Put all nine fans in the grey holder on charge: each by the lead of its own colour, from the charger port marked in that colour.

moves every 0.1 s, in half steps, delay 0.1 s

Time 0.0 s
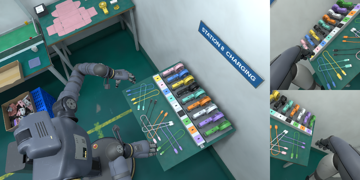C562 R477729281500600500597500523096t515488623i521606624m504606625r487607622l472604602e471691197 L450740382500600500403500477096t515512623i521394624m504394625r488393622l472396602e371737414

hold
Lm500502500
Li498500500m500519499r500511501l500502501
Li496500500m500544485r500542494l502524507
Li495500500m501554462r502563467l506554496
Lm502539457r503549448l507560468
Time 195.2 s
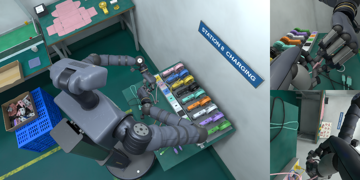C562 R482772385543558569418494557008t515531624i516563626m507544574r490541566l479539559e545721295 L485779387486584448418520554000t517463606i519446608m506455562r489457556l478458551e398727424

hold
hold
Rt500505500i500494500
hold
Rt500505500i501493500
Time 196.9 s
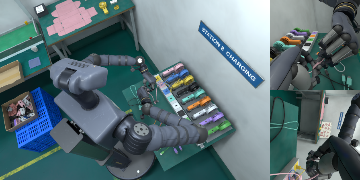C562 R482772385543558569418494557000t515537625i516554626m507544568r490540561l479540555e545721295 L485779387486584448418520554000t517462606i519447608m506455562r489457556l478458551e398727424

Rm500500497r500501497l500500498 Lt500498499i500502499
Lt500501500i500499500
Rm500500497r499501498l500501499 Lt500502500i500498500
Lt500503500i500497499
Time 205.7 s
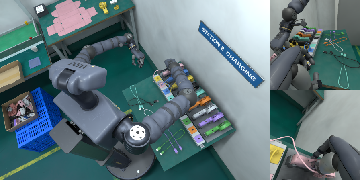C562 R524783433509599509477493597000t509540623i517553626m507545562r490543556l478542551e536702335 L467767432487584448418520554011t517471606i517434608m506456574r490460566l478461560e392714432

hold
R500524489496502500500
R499522491496504500500
R498520490496506500500
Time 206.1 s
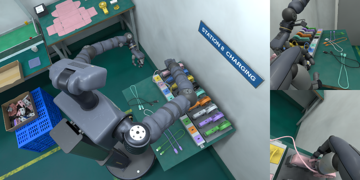C562 R524784433509599509478493597000t509540623i517553626m507545562r490543556l478542551e536702335 L467767432486584448418520554011t517471606i517434608m506456574r490460566l478461560e392714432

R498518490498506499500
R498518490498506499500
R497516492496506500500
R497516492
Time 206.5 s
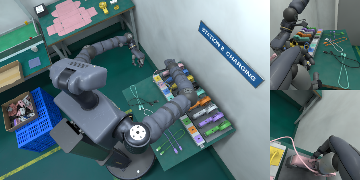C562 R524783433510599509482493598000t508540623i517553626m507545562r490543556l478542551e537701335 L467767432486584448418520554011t517471606i517434608m506456574r490460566l478461560e392714432

hold
hold
R498516490500500496500
R494516489502500490500e502500496
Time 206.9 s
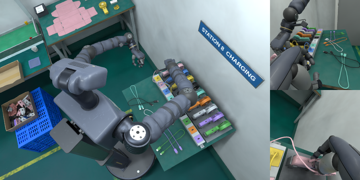C562 R524783433510599508484494598000t508540623i517553626m507545562r490543556l478542551e536701335 L467767432486584448418520554011t517471606i517434608m506456574r490460566l478461560e392714432

R494518489503498488500e502504496 Le502508496
R496518490503498488500e500512494
R496516490501500492500e500514494
hold
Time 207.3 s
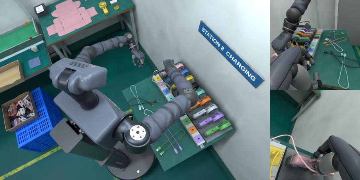C562 R523783432518598512483491598000t508540623i517553626m507545562r490543556l478542551e537701335 L467767432486584448418520554011t517471606i517434608m506456574r490460566l478461560e392715431

hold
hold
R499520491
R499522491
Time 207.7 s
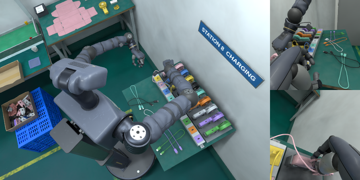C562 R523784432520597513483490598000t508540623i517553626m507545562r490543556l478542551e537701334 L467767432486584448418520554011t517471606i517434608m506456574r490460566l478461560e392715431

R500526489
R500528489
R503530488
R503532488
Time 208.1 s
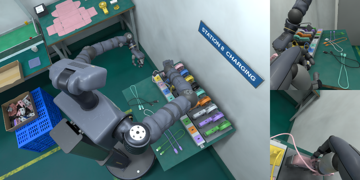C562 R523784432520597513483490598000t507541623i517553626m507545562r490543556l478542551e537702334 L467767432487584448418520554011t517471606i517434608m506456574r490460566l478461560e392715431

hold
hold
hold
hold
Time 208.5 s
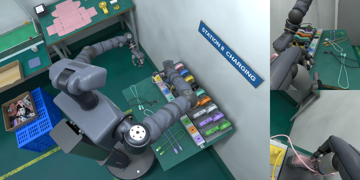C562 R523784432519597514483490598000t506541622i517553626m507545562r490543556l478542551e537703334 L467767432487584448418520554011t517471606i517434608m506456574r490460566l478461560e392715431

R505528489494500504500
R506528490492500508500
R506528492492500508500
R506526492492500508500
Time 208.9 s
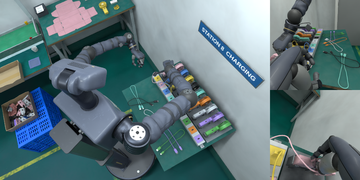C562 R523785432516598512483491598000t506542622i517553626m507545562r490543556l478542551e537702334 L467767432487584448418520554011t517471606i517434608m506456574r490460566l478461560e392715431

hold
hold
hold
R503520493t512527488i506468483m500500502l500499501
R504516495t510513495i502484492m500499505r500498504l501498503
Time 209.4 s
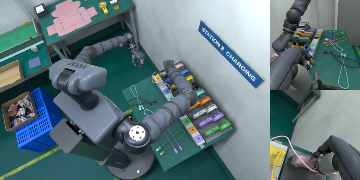C562 R523785432514598511484491598000t506542622i517553626m507545562r490543556l478542551e536701335 L467767432487584448418520554011t517471606i517434608m506456574r490460566l478461560e392715431

R503510497t509495501i499503498m500501508r500496505l501498506
R503504497496496500500t509489502i499509499m500499510r500499505l501498507
R504500500496488500500t508488502i499509499m499499508r500500503
R504494502494480500500t504489502i499507500m499500507r500500502e497496507
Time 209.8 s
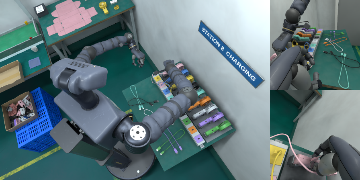C562 R523785432513599509482494598002t514535624i516560625m507543570r490541562l479539558e536700336 L467767432486584448418520554011t517471606i517434608m506456574r490460566l478461560e392715431

R504494502493474501500i499503500m499501505r500500502l500500501
R504494502493472501500t501496500i500500501m500501504r500500502
R503494503493474501500t500498500r500500502
R503494503494476500500i500498500r500500502
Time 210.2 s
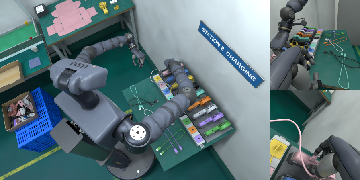C562 R524783432512599506464498593012t517527625i515565626m506543576r490540564l479539559e536701336 L467767432486584448418520554011t517471606i517434608m506456574r490460566l478461560e392715431

R502496501496484500500t499500500
Rt499501500
Rt499502500m500500499
Rt499503500
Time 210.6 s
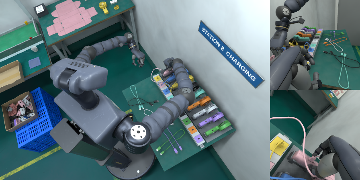C562 R524782433511599505455501589011t516527625i515563625m506544577r490540566l479539559e534703337 L467767432486584448418520554011t517471606i517434608m506456574r490460566l478461560e392715431

hold
Rm500500499
R500500500
hold
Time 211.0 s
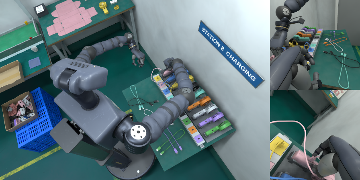C562 R524783433511599505455501589008t516530625i515563625m506544575r490540566l479539559e534703337 L467767432486584448418520554011t517471606i517434608m506456574r490460566l478461560e392715431

hold
hold
hold
R499500502t500506500i501495500
R498500504
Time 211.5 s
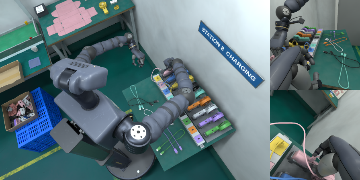C562 R524783433511599505455501589008t516530625i515562625m506544575r490540566l479539559e534703337 L467767432486584448418520554011t517471606i517434608m506456574r490460566l478461560e392716431

R498500504t500506500i501495500
Rt499505500i500495500
Rt499505500i500495500
Rt499501500
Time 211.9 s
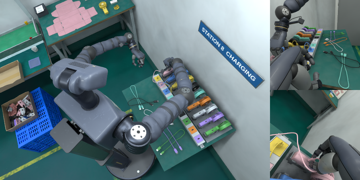C562 R524782433511599505455501589000t515537625i516556626m506544575r490540566l479539559e533704338 L467767432486584448418520554011t517471606i517434608m506456574r490460566l478461560e392716431

Rt500508498i501492498m500500499r500500499
R500500500t501515495i502487495m500500497r500500497l500500498
Rt502519493i503483493l501500497
Rm500500497r500500497
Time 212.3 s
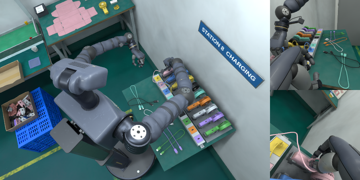C562 R524782433511599505455501589000t515538625i516555626m506544573r490540564l478539558e533704338 L467767432486584448418520554011t517471606i517434608m506456574r490460566l478461560e392716431

Rm500500497r500500497l501501497
Rm500500497r500500497
Rm500500497r500500497l500500498
Rm500500497r500500497l500500498
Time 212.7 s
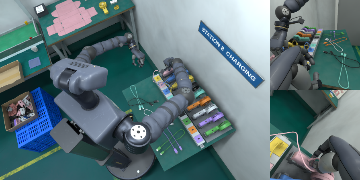C562 R524782433511599505455501589000t515539625i516555626m506544569r490540560l479540555e533704338 L467767432486584448418520554011t517471606i517434608m506456574r490460566l478461560e392716431

Rt502520492i504480492m500500497l500500498
R501500498502502501500t504530486i506471485m500500497r499501498l500501498
Rt504535482i507466481m500500497
R502502496500504500500m500501498l500501499
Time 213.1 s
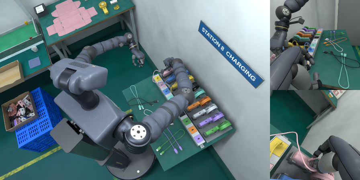C562 R524782433510599505456500590000t515539625i516555626m506544565r490541558l479540552e534704337 L467767432486584448418520554011t517471606i517434608m506456574r490460566l478461560e392716431

R502506496m500501498r500501499l500501499
R501510498500502500500
R502512496
R502516494r500501499
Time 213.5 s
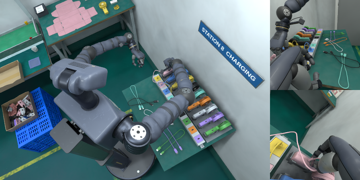C562 R524783433510599506458499591000t514540624i516555626m506545563r490542557l478542551e534703337 L467767432486584448418520554011t517471606i517434608m506456574r490460566l478461560e392715431

R502518494498500499500
R502522494
R503524493
R503526493
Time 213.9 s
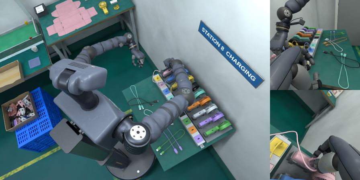C562 R524783433511599506458499591000t514540624i516555626m506545563r490542556l478542551e534704337 L467767432486584448418520554011t517471606i517434608m506456574r490460566l478461560e392715431

R503528493
hold
hold
hold
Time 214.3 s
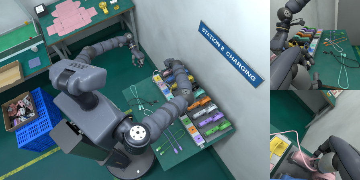C562 R524784433511599507458499591000t514540624i516555626m506545563r490543556l478542551e534705337 L467767432487584448418520554011t517471606i517434608m506456574r490460566l478461560e392716431

R502514494t505530485i506469483m500500501r500500501 L505502493t500499500i500501500
R502506494t503515493i503484492m500501503r500500503l501498502 L506502485
R502504494t502496499i500502498m500497507r500498508l500499504 L508502480
Rt501489500i499508499m500498509r500499506l500499505 L509500473
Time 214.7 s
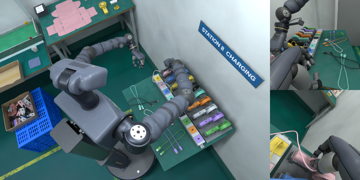C562 R525784432511599506458499591000t514540624i516556626m506545565r490542558l479540552e534704336 L468767430486584448418520554010t517471606i517435608m506456574r490460566l478461560e391716431

R502496496t501488501i498509500r500499503l500499504 L508498466
R500486496t500490501i498508501m500501504r500500502l500500502e506482500 L507498464
R500472489t500494501i499503501r500500502l500500502 L509500463
R500466474i500499500r500500502 L509500463
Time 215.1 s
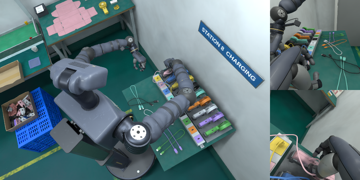C562 R525782431511599505458500591012t515528624i515565625m506544574r490541564l478540557e535702336 L470767423486584448418520554010t517470606i517435608m506456574r490460566l478461560e389717430

R499468452 L508500464
R499472430t500499500i500499500r500499501l501500501 L509500469
R496476412t500501500 L506500481
R494482400t500501500e548452431
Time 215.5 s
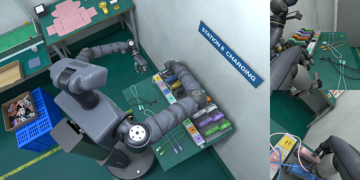C562 R525775420511599505458500591012t515528624i515564626m506544574r490540566l479540559e544693328 L472767416486584448418520554010t517470606i517435608m506456574r490460566l478461560e388718430

R494488396e542462425 L498500499
R494490396
R494492396t501499500l500499501
R494494396
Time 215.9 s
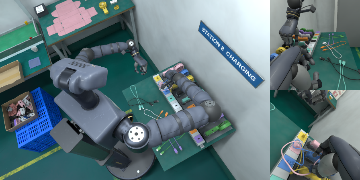C562 R524772397511599505458500591011t515528624i515564626m506544574r490540566l479540559e554686311 L471767415486584448418520554010t517470606i517435608m506456574r490460566l478461560e388718430

R493496397t500501500
R492498399
R493498397
R496496396
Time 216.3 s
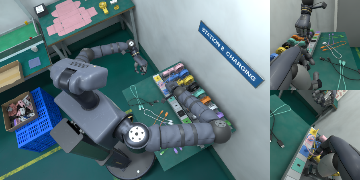C562 R522771374511599506458500591011t515529624i515566626m506544574r490540566l479539560e558686289 L471767415486584448418520554010t517470606i517435608m506456574r490460566l478461560e388718430

R495498394i501494499e493488402
R491500386i503482498e486486399
R489500376i505466497
R493494378i505463495 L500494489
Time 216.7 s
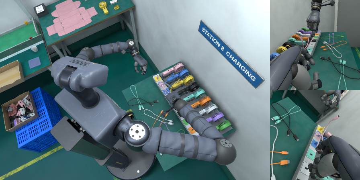C562 R522771355511599506458500591025t515529624i511595625m506544574r490540566l479539560e557685268 L471768417486584447418521554010t517470606i517435608m506456574r490460566l478461560e388718430

R494494374i508446495
R494492370499498502500i510428496 L501494487
R497498497504498502500t500482500i509428506 B500500500
Ri505451496
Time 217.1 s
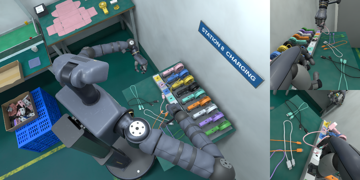C562 R522771336513599500461505592013t515528625i517568625m506544574r490540566l479539560e551682248 L472768418486583447418521553010t517470606i517435608m506456574r490460566l478461560e388718430

Ri500498498 L496498494
R500502515i499507502
Ri498513504
Ri498517505m499499500
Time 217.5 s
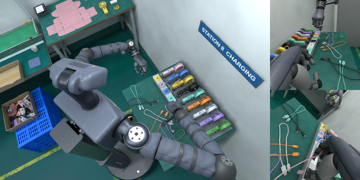C562 R521770343512599505459501591024t515512625i518556621m506544575r490540566l479539560e553683255 L471767416486584448418520554010t517470606i517435608m506456574r490460566l478461560e388718430

R501500492i498519504 L504496491 B500500500
Ri498518502 L503496493 B500500492
Ri498515500 B500500479
R501500503i498512500m500499499 B500500465
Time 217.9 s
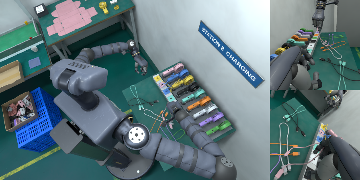C562 R522770341512599505460500592034t515511624i516577625m506544575r490540566l479539560e553683254 L473767414486584448419520555010t517470606i517435608m506456574r490460566l478461560e389718430

L502500501 B500500453
Ri499504500 L502498494 B500500443
B500500435
R499500497501502498500i500500499 L502500496 B500500430
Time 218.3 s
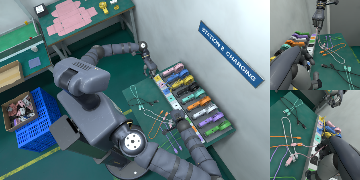C562 R526770326512599503475500597039t515511624i514586625m506543574r490540566l479539560e545683237 L489767406478584451428520567010t517470606i517435608m506456574r490460566l478461560e405718433

Ri500499500 B500500427
R500498500500500500500i500498500m501500500 B500500427
Ri500498500 B500500429
Ri500497500 B500500434
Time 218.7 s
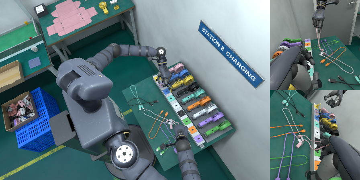C562 R528770303513599500497500600038t515511624i514585625m506543574r490540566l479539560e526683211 L509767389468584457445520581010t517470606i517435608m506456574r490460566l478461560e434718434

R498500499i500497500 B500500441
B500500451
R498500504i500498500m499500500 B500500462
L498500504 B500500475
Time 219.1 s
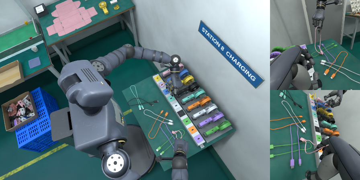C562 R525770285513599498514500599037t515511624i515582625m507543574r490540566l479539560e507683194 L521767372461584463459520589010t517470606i517435608m506456574r490460566l478461560e456718430

B500500489
R501500503m500501500 L498500504
hold
Ri501500501
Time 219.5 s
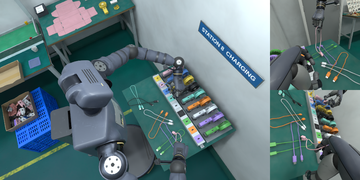C562 R525770282513599498518500598036t515511624i515582625m506544574r490540566l479539560e502683191 L523767370460584464462520590010t517470606i517435608m506456574r490460566l478461560e462718428

hold
Rm500500501
Ri500499500
hold
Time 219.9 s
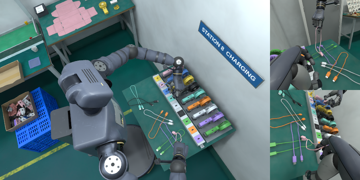C562 R525770282513599498517500598037t515511624i516582626m506544574r490540566l479539560e502683191 L523767370460584464462520590010t517470606i517435608m506456574r490460566l478461560e462718428

hold
hold
R498480506500498500500i499499500 L474488515
R496458514502496501500 L449476533
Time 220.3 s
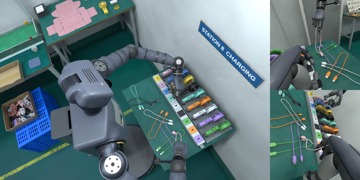C562 R525770282513599497517500599037t515511624i515582626m506543574r490540566l479539560e502683191 L523767370460584464462520590010t517470606i517435608m506456574r490460566l478461560e462718428

R490442528502494501500 L435474553
R485436541502490501500 L430478568
R481440555504488500500i500499499 L433484578
R479448565506486500500 L436488581
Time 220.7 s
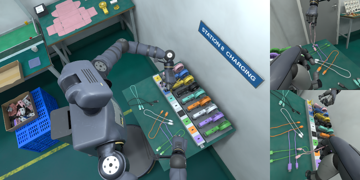C562 R522757289513599500511498599037t515511624i515582626m506543574r490540566l479539560e503680191 L508762383460584464462520590010t517470606i517435608m506456574r490460566l478461560e448713437

R476458572506486502500e554488547 L440492586
R472468577504486502500e563488557 L441496588
R469476580504484500500i500501500 L442498591
R469482580506484500500 L444498592
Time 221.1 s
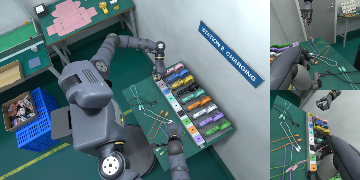C562 R516749305512599505500495600036t515511624i515581625m506544575r490540566l479539560e514677201 L495760402460584464462520590010t517470606i517435608m506456574r490460566l478461560e434706444

R469488580506486502500i500501501 L445498590
R467492579506486502500 L446498588
R468496582506488500500i499501500m500500499 L448498582
R468498582506488500500e539516588 L449498574
